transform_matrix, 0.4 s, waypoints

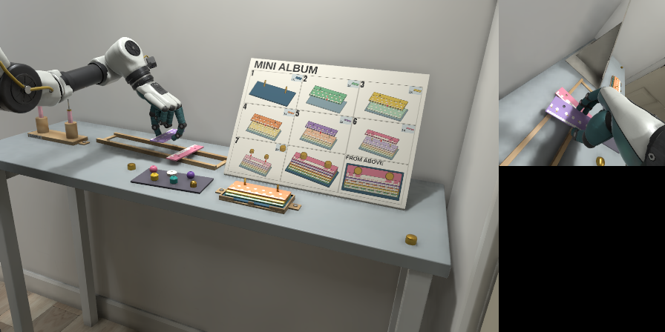R 538 -330 62, 0 0 -100, 10 -99 0, 33, tips 15 22 124, 24 70 126, 6 70 125, -10 41 57, -22 41 51. Base. Camera -365 -920 390, 87 34 -36, 38 -92 4
matrix: 0.994 0.105 0.000 0.538 0.105 -0.994 0.002 -0.330 0.000 -0.002 -1.000 0.062; gripper: 0.033; thumb: 0.015 0.022 0.124; index: 0.024 0.070 0.126; middle: 0.006 0.070 0.125; ring: -0.010 0.041 0.057; little: -0.022 0.041 0.051
base: 0.000 0.000 0.000

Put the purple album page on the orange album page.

matrix: 0.857 0.515 0.000 0.492 0.515 -0.857 0.003 -0.426 0.001 -0.002 -1.000 0.068; gripper: 0.018; thumb: 0.016 0.036 0.121; index: 0.023 0.063 0.124; middle: 0.006 0.064 0.123; ring: -0.010 0.042 0.057; little: -0.021 0.041 0.051
